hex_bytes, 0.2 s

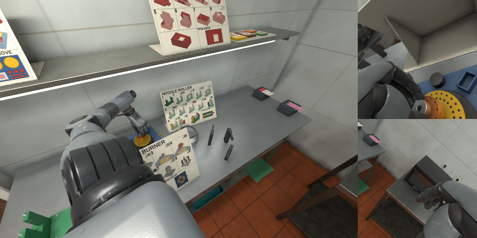R 567 181 -84, 0 100 0, 81 0 58, 96, tips 17 -13 122, 29 106 123, 6 107 125, -18 107 121. L -240 649 569, 0 100 1, -88 0 47, 19, tips 17 -29 123, 25 -66 124, 6 -63 124, -13 -40 61. Base. Head 54 43. Camera 768, 0 68 73, 100 0 0

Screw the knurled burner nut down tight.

8008008008008008000008008008008008008008008008008008008008067F680081980AD10F618008008008008008008008008008008007EC800800800800800
